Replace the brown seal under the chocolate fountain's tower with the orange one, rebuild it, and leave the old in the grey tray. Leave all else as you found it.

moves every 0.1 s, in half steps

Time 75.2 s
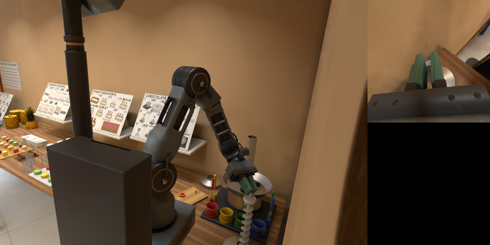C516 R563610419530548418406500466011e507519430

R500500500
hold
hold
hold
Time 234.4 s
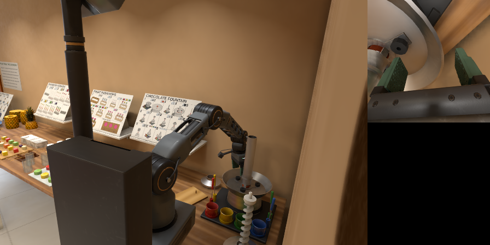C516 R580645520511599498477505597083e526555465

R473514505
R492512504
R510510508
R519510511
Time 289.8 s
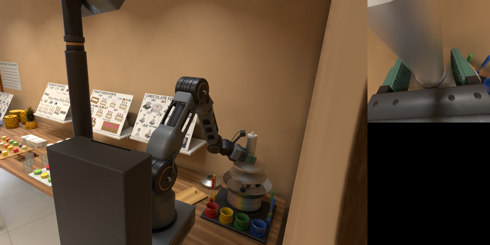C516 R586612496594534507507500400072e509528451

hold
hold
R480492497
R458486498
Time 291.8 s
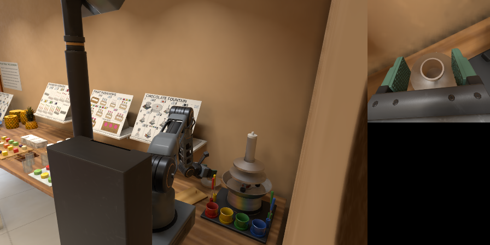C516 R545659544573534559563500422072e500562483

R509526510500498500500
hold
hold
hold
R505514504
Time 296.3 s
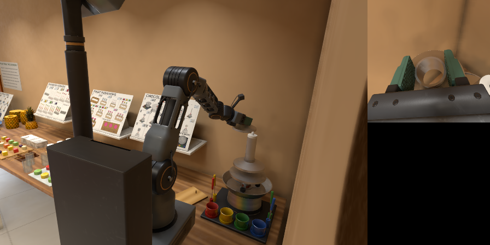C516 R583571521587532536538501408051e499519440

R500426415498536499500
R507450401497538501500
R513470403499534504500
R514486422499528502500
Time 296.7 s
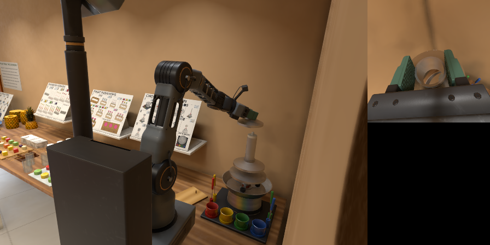C516 R584561502593534514514500401051e493515431

R513500445499520502500
R509520474499512502500
R503530491
R501524498
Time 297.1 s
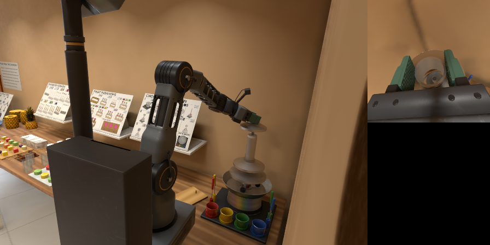C516 R586566496594535506507500400051e493515430

hold
hold
hold
R500506500
R503514499
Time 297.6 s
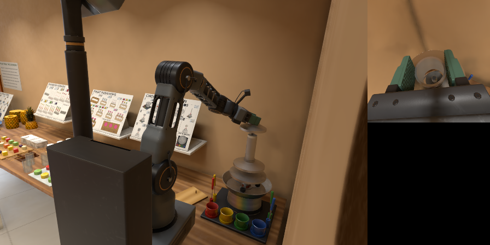C516 R586566496594535506507500400051e494515430

R503518499
R503514499
R502508501
hold
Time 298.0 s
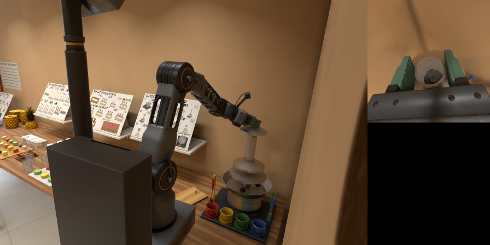C516 R586569496594535507507500400051e495515431

hold
hold
hold
R499504497
R499508497
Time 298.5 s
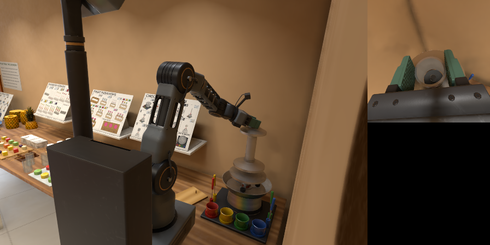C516 R586570496594535507507500400051e495515432

R500510500
R500510500
R500510500
R500510500
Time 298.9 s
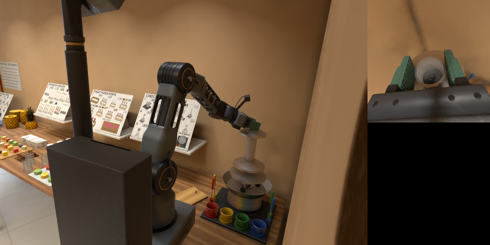C516 R586572496594535507507500400051e495516432

R500510500
R500508500
R500504500
R500502500
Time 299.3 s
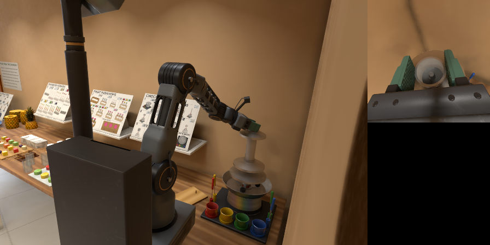C516 R586574496594535507507500400051e496516433

hold
hold
R500516500
R500536500
R500558500
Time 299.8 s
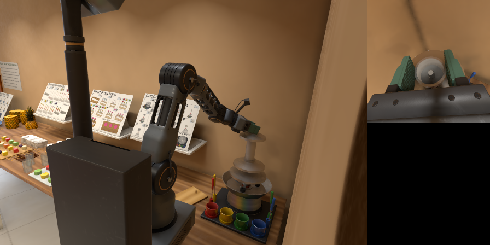C516 R586578496594535507507500400051e497517434

R500570500
R500576500
R500572500
R500558500
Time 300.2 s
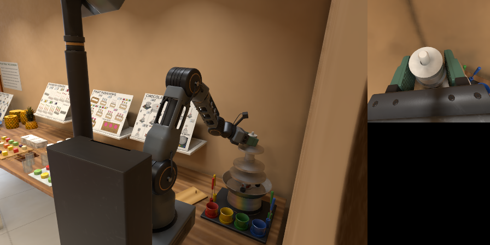C516 R586593496594535507507500400051e502520441

R498542499
R498524499
hold
hold
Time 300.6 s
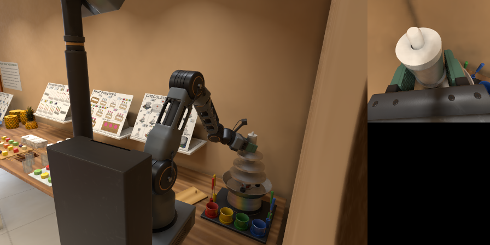C516 R586599496594535507507500400051e504522444

hold
R500500500
R500504500
R500508500
R500510500
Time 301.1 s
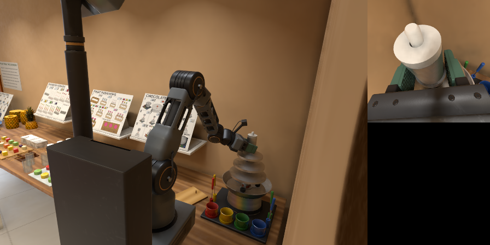C516 R586600496594534507507500400051e504523444

R500508500
R500500500
hold
hold
hold
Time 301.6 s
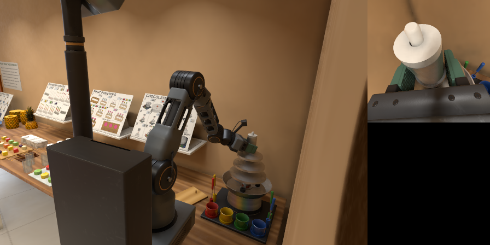C516 R586600496594534507507500400051e504523445

hold
hold
R500500500500500500522
hold
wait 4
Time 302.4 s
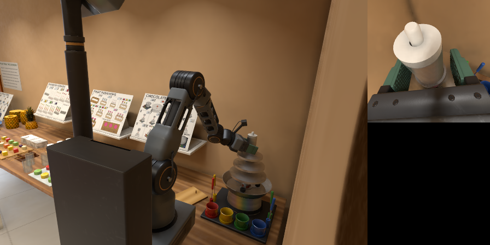C516 R586600496594534507507500400072e504523445

hold
hold
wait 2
R479492499
R456484498
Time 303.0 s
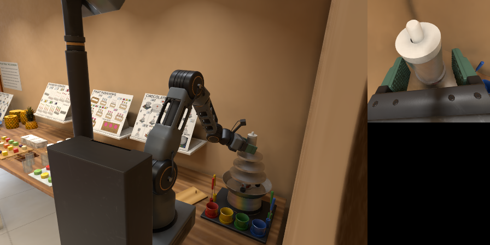C516 R583599496594535507507500400073e503522444

R430482499499498497500
R414488504499492497500
R397504515498486499500
R385522521496480501500
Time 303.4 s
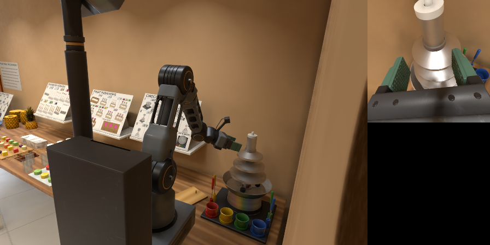C516 R564598498593534513514499401073e494518440

R381536526496476501500
R382542529496474501500
R382544529497474501500
R380546528497474501500
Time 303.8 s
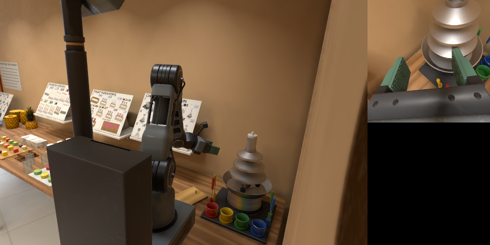C516 R538606503589534530533496406073e487518443

R381548526497474501500
R381548526497474501500
R380548524497472501500
R378548521497470501500
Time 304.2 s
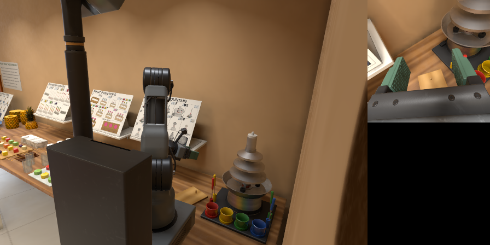C516 R513616508582535546551495414073e477521450

R378548517499470502500
R376548514499468502500
R374546509499466502500
R373546505499464502500
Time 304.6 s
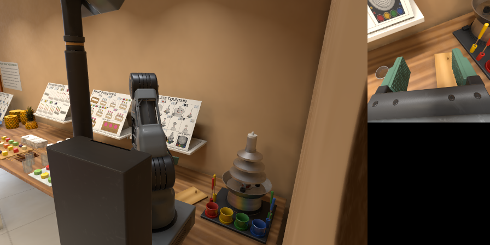C516 R487626510569536563569494428073e464527455

R374546503499462502500
R374546503501462504500
R375546501501464504500
R373546500501464503500
